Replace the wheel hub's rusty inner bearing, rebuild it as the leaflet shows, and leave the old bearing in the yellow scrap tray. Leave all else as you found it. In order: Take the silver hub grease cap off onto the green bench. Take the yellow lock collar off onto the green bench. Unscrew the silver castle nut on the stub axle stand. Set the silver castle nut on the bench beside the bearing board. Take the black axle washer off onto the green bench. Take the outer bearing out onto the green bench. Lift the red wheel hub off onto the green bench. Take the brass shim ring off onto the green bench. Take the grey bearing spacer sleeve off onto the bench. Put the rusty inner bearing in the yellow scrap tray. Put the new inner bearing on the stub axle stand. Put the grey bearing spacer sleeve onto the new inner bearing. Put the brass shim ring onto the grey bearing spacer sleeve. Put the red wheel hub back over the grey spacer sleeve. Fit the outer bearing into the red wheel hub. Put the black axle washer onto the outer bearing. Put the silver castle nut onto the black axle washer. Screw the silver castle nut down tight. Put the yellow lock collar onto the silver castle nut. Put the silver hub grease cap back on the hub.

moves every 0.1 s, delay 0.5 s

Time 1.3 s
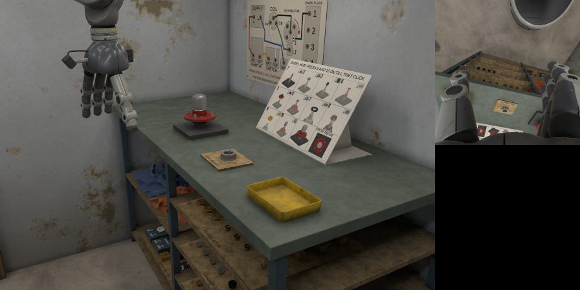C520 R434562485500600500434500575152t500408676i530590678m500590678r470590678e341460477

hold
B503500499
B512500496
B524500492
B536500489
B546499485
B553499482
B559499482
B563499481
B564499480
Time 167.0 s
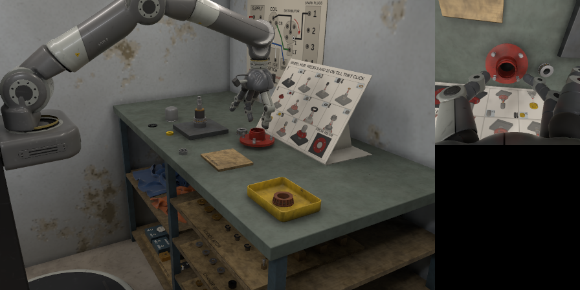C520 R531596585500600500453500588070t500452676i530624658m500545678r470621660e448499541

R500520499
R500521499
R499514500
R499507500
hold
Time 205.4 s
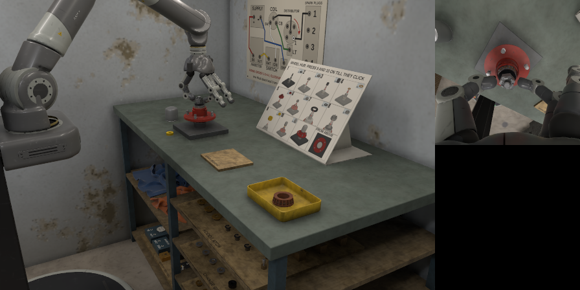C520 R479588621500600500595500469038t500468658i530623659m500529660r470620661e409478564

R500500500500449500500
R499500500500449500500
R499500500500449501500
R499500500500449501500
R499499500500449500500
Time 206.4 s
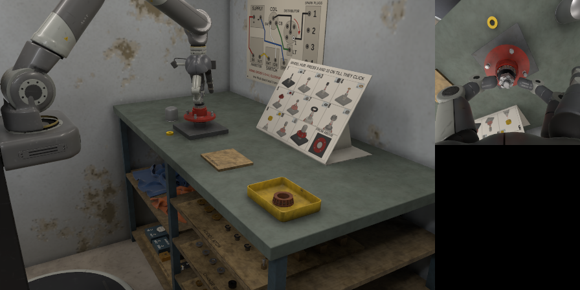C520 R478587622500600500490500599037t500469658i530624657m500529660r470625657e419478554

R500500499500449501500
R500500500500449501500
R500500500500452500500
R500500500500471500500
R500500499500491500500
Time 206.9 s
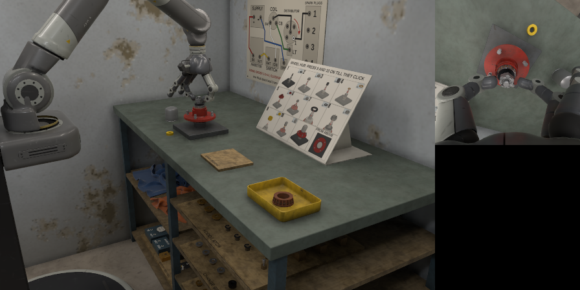C520 R478587622500600500411500546037t500469658i530624657m500529660r470625657e424479549

R500500500500499500500
hold
hold
Rt500504500m500496500
Rt500505500m500495500
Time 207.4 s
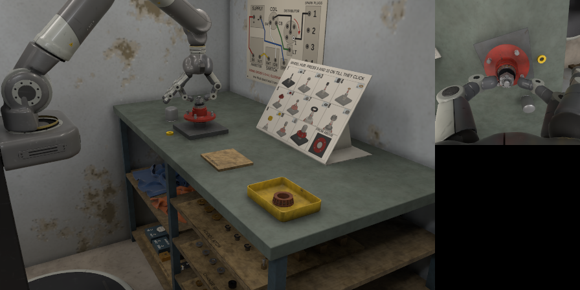C520 R478587621500600500402500482037t500469658i530624657m500529660r470625657e427480546

Rm500495500
Rt500503500m500495500
Rt500503500m500495500
Rm500495500
Rt500498500m500495500
Rt500500499i500499501m500497498r500499501
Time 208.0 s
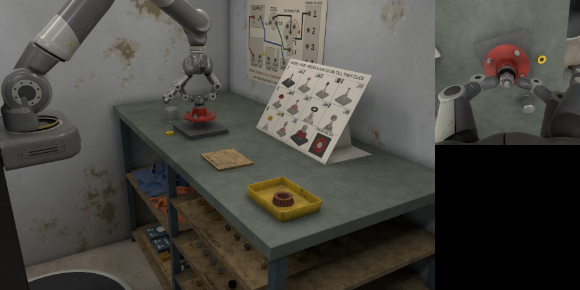C520 R478587621500600500402500482029t500472658i530624657m500525660r470625657e427480546

Rt500504498i500495505m500493496r500495504
Rt500508496i500493506m500489493r500493506
R500500500500504500500i500493506m500488494r500493506
R500500500500522500500t500508497i500492506m500487494r500492506
R500499501500542500500i500492506r500492506
R500499501500551500500i500492506r500492506
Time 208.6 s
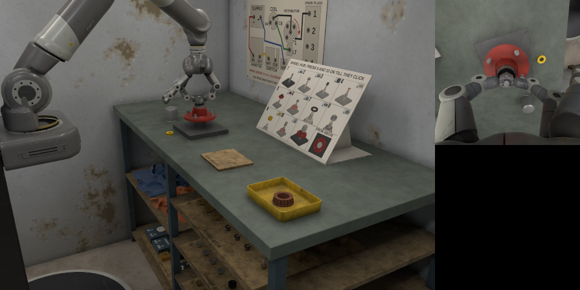C520 R478587621500600500402500482023t500474658i530624658m500520660r470623658e427480546

R500500501500552500500t500508497i500492505r500492505
R501500500500553500500i500492505r500492505
R501500500500553500500
R500500500499552500500i500494503r500494503
R500500500499552500500
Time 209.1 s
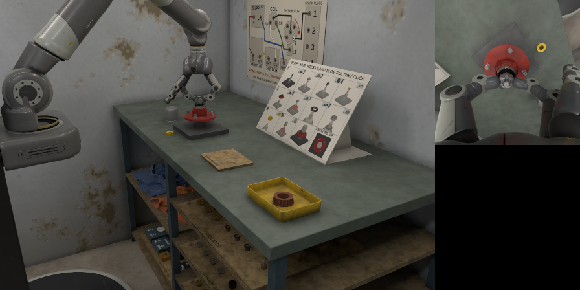C520 R478587622500600500403500525021t500475657i530613667m500519659r470613667e426479547

R500500500500552500500i500496502r500496502
R500500500500552499500i500495502r500496502
R501500500500552500500
R500500500500552500500
R500500500500552500500i500498501r500498501
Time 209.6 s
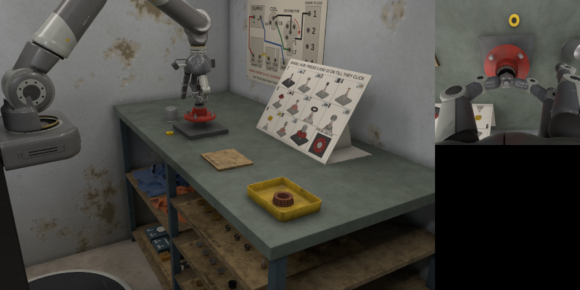C520 R478587622500600500470500595021t500475657i530602673m500519659r470602673e421478552

R500500500500552500500
R500500500500552500500
R500500500500552499500
R500500500499552500500
R500500500500552500500
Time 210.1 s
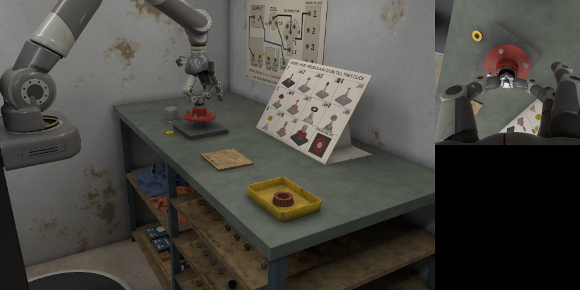C520 R479587622500600500572500570021t500475657i530596676m500519659r470597676e415477558

R500500500500552500500
R499500500500552500500
R499500500499552500500
R499500500499552500500
R499500500500552500500
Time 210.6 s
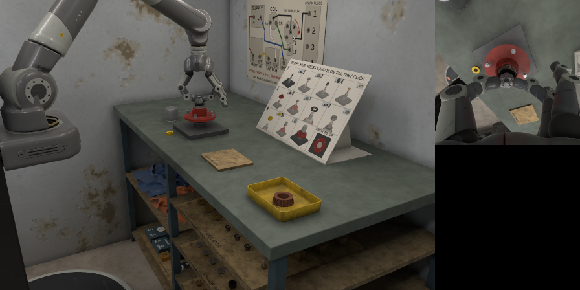C520 R479587621499600500599501487021t500475657i530595676m500519659r470596676e411478562

R499500500500552499500
R499500500499552500500
R499500500499549500500
R500500500500530500500
R500500500500510500500
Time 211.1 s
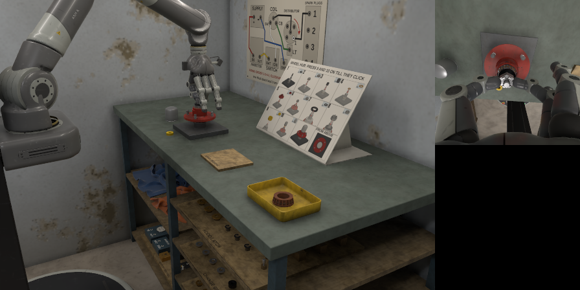C520 R478587621499600500533501406021t500475657i530595676m500519660r470596676e405479569

hold
hold
R500500500500498500500t500506497m500490496r500499500
R500500500500497500500t500502499m500496499
R500500500500495500500t500499500m500501500r500501500
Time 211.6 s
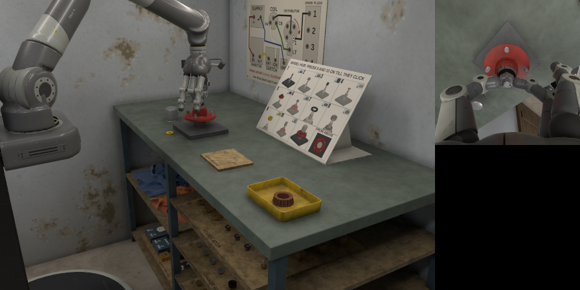C520 R478587621500600500466500406021t500475658i530595676m500519659r470596676e401480573

R500500500500490500500t500498500m500502500r500501500
R501500500500474500500t500497500m500503500
R501500500500457500500t500496500m500504500
R501500499501449500500t500493500i500514492m500508499r500513492
R501500500501449500500i500519489m500508499r500520487
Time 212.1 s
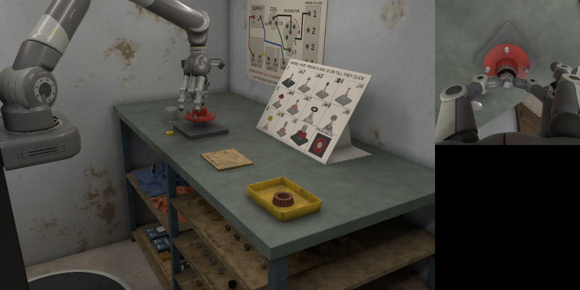C520 R478587621500600500471500404022t500475658i530595676m500520660r470596676e401480573

R501500500500449500500t500498500i500520488m500505500r500520487
R501500500500448500500i500517488m500501500r500514490
R500500500500448500500r500510493
R500500500500449501500i500507494m500499500r500506495
R500500501500449501500r500504497
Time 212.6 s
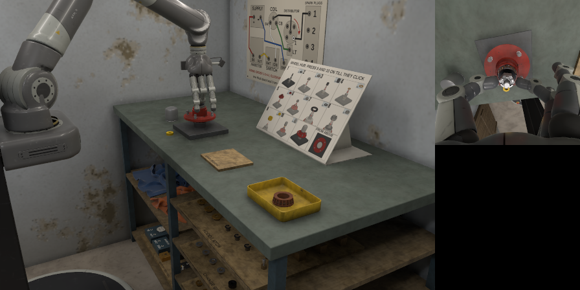C520 R479587621500600500545500411037t500468657i530606670m500529659r470607670e405478568

R501500501500449500500
R500499501501449500500i500501499r500501499
R499499501500449501500
R500500500500449500500
R500500500500449500500
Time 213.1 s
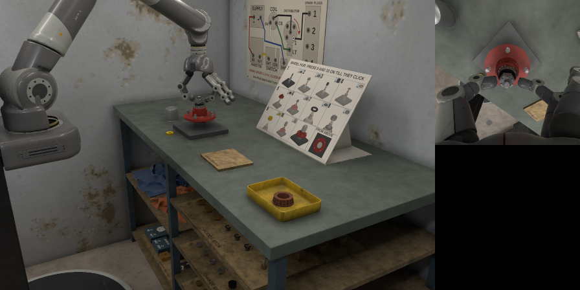C520 R479588621500600500599500490038t500468657i530623658m500530660r470624658e411478563

R500499500500449500500
R499500500500449501500
R499501500500449501500
R499500500500449500500
R499500500500449500500
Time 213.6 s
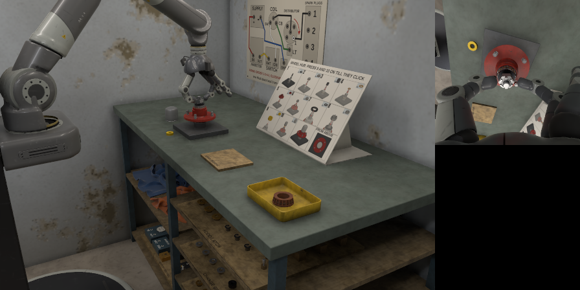C520 R479587622500600500563500578038t500468657i530624657m500530660r470625657e416477557

R500500500500449500500
R500500499500449500500
R499500499500449500500
R499500499500449500500
R500500499500449501500
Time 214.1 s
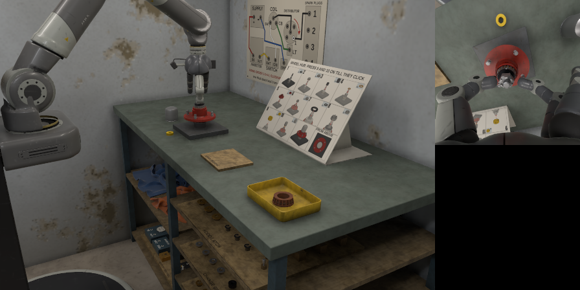C520 R478587622500600500470500595038t500468657i530624657m500530660r470625657e420478553

R500500499500449501500
R500500500500453500500
R500500500500471500500
R500500500500490500500
hold
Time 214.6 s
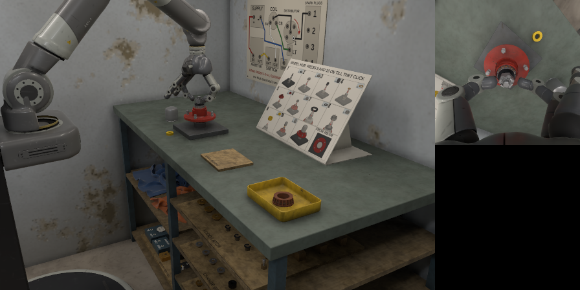C520 R478587621500600500404500527038t500468657i530624657m500530660r470625657e425479548

hold
Rt500505500m500496500
hold
Rm500496500
R500500500t500503500m500496500
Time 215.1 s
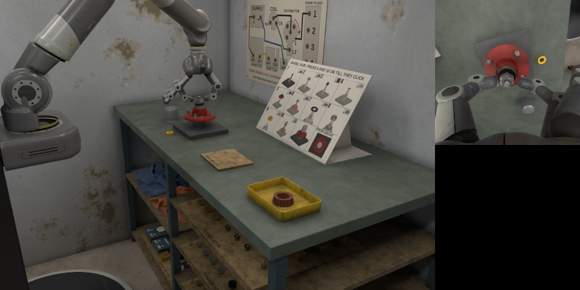C520 R478587621500600500402500481038t500468657i530624657m500530660r470625657e428480546

Rm500496500
Rt500503500m500496500
Rt500498500m500496500
Rm500496501
Rt500500499m500500501
Rt500504499i500497502m500496498r500497503
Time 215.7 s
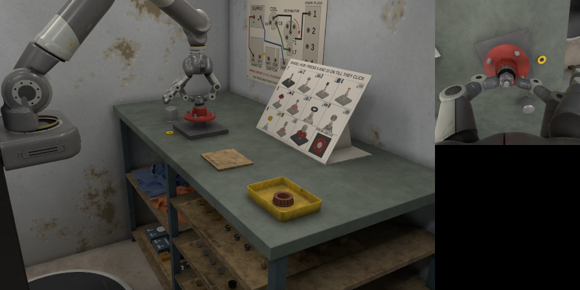C520 R478587621500600500402500482029t500473658i530624657m500525660r470625657e428480546

Rt500507498i500493506m500491495r500493506
Rt500509496i500492506m500488493r500493506
R500500500500512500500t500507497i500492506r500492506
R500500500500533500500t500508497i500492506m500488495r500492506
R500499501500548500500i500492505r500492506
R500499501500552500500i500492505r500492505
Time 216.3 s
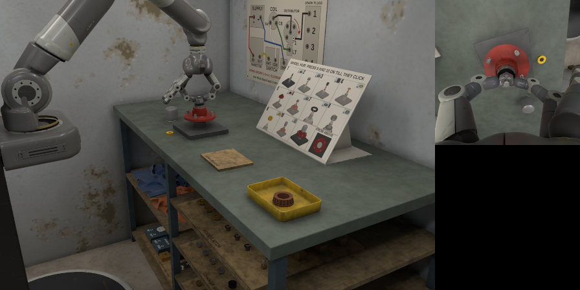C520 R478587621500600500402500482024t500473657i530623658m500521660r470624657e427480546

R500500500500552500500i500492505r500492505
R500500500500552500500i500493504r500492505
R500500500500552500500i500493504r500492505
R500500500500552500500i500493504
R500500500499552500500t500508496i500494503
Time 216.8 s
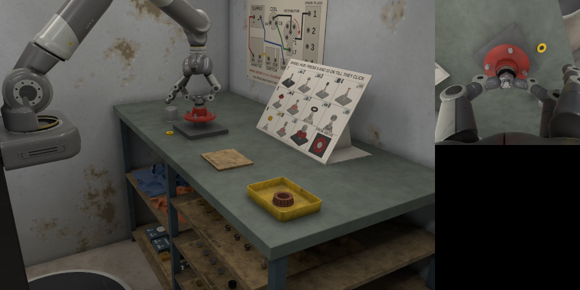C520 R478587622500600500406500535021t500475657i530610668m500519659r470611668e425479549

R501500500499553500500i500494503r500499500
R500500500500552500500
R500500500500552499500
R500500500500552499500r500497501
R500500500500552500500
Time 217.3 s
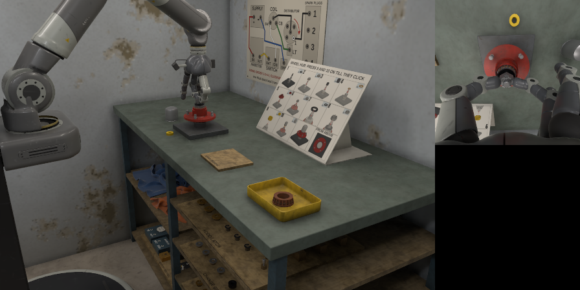C520 R478587622500600500479500598021t500475657i530599674m500519660r470600675e420478554

R500500500500552500500r500496501
R500500500500552500500
R500500500500552500500
R500500500500552500500
R500500500499552500500
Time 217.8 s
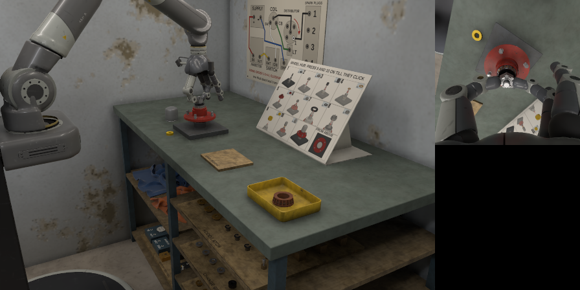C520 R479587622500600500571500570021t500475657i530595676m500519660r470598675e415477558

R500500500499552500500
R500500500500553500500
R499500500500553500500
R499501500500552500500
R499501500500552500500
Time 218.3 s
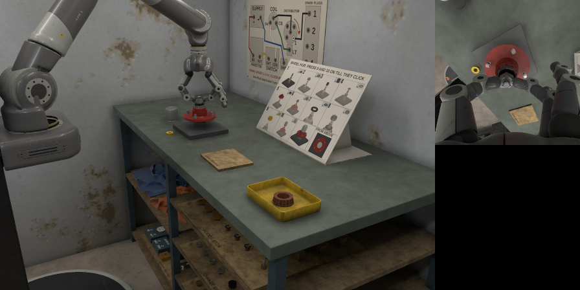C520 R479587621500600500597500478021t500476657i530595676m500519660r470595676e410478564

R499500500500552500500
R499500500499552500500
R500500500499540500500
R500500500500519500500
hold
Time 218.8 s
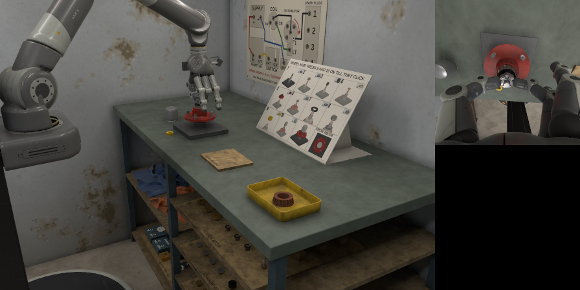C520 R478587621500600500533500406021t500476657i530595676m500520660r470595676e404479569

hold
R500500500500498499500t500506497m500491496
R500500500500497499500t500502499m500497499
R500500500500495500500t500499500m500501500
R500501500500490500500t500498500m500502500
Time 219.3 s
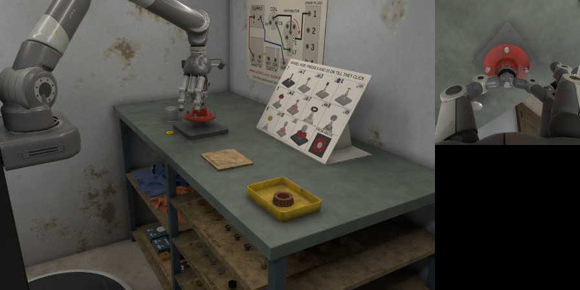C520 R478587621499600500467500406020t500476657i530595676m500520660r470595676e401480574

R501501500500473500500t500497500m500503500
R501500499500457500500t500496500m500504500
R502500499500450500500t500493501i500514493m500508500r500513493
R501500500500448501500t500493501i500520489m500507500r500520489
R500499501500448501500i500522486m500504500r500518490
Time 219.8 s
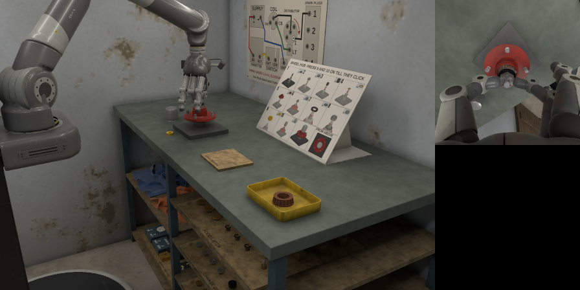C520 R478587621500600500473500404023t500475657i530595676m500521660r470595676e401480573

R500499500501449500500t500499500i500516489r500516489
R500500500501449500500t500502500i500511492m500499500r500511492
R501500500500449500500i500506495r500509493
R501500501500449500500
R500500501500449501500i500503498
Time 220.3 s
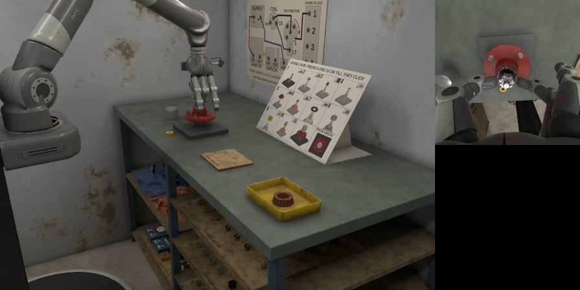C520 R479588621500600500555500416039t500467658i530610668m500530660r470609668e407478567

R500499500500449501500
R500500500500449500500i500502498
R500500500500449500500
R499500501500449500500
R500500501500449500500
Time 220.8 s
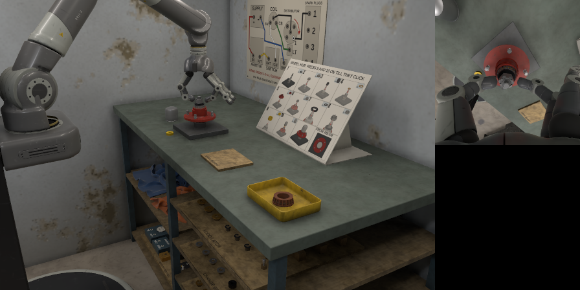C520 R479588622500600500600500500037t500469658i530622660m500529660r470624657e412478562

R499500500500449500500
R499500500500449501500
R499500500500449501500
R500500500500449500500
R499500499500449500500
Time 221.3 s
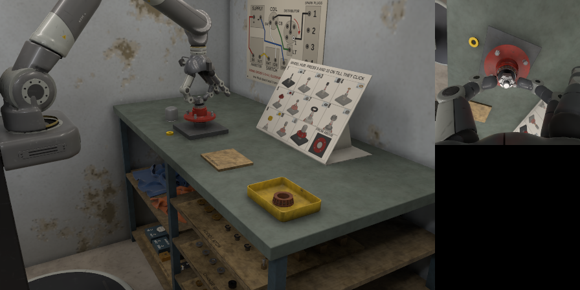C520 R479588622500600500563500578037t500469658i530625657m500529660r470624657e416478558

R499500499500449500500
R500500499500449500500
R500500499500449500500
R500500499500449501500
R500500500500449501500
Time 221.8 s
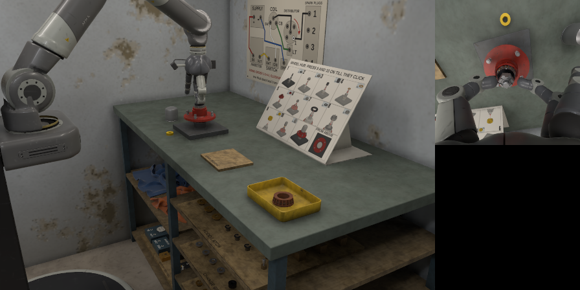C520 R478588622500600500460500592037t500469658i530624657m500529660r470624657e422478552

R500500500500452500500
R500500500500471500500
R500500499500490500500
hold
hold
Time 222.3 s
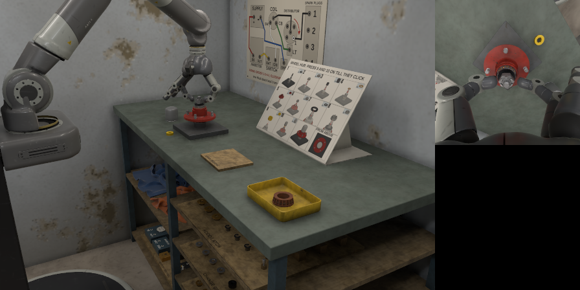C520 R478588621500600500401500517037t500469658i530624657m500529660r470624657e427480547

Rt500504500m500496500
Rt500505500m500495500
Rm500495500
Rt500504500m500495500
Rm500495500
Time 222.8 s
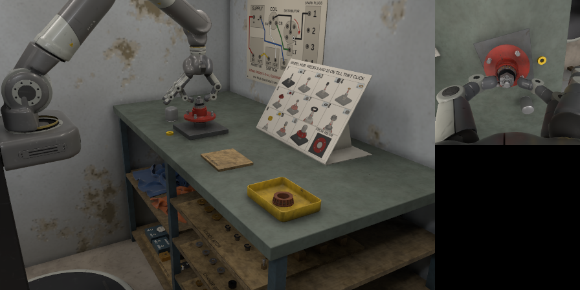C520 R478588621500600500402500480037t500469658i530624657m500529660r470624657e428480546

Rt500503500m500495500
Rt500499500m500499500
Rt500502498i500498502m500495497r500498501
Rt500505497i500493506m500490495r500495505
Rt500508496m500487493r500493506
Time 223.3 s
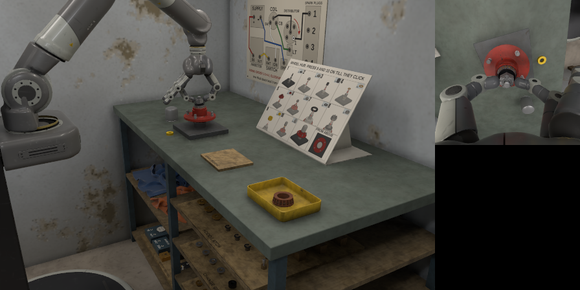C520 R478588621500600500402500481026t500474658i530624657m500523660r470624657e428480546

R500500500500504500500i500492506m500488494r500492506
R500500501500523500500t500508496i500492506m500487494r500492506
R500499501500542500500t500508497i500492506r500492506
R500499501500550500500i500492505r500492505
R500500501500552500500i500492505r500492505
R500500501500553499500i500492505r500492505
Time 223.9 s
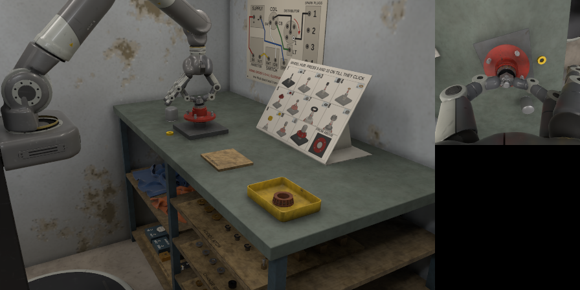C520 R478588621500600500401500483021t500475657i530617663m500519659r470617663e428480546

R501500501500553500500i500492505r500492505
R501500500500552500500
R501500500500552500500
R501500500500552500500
R501500500500552500500
